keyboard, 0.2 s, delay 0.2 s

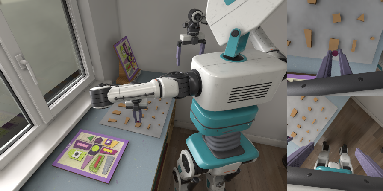R 259 439 935, 0 100 0, 98 0 20, 128. L -64 764 776, 0 100 0, 100 0 -6, 19. Base. Camera 1590, -2 59 81, 100 4 0

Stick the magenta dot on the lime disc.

L> a40 f1 s28 e3 x4
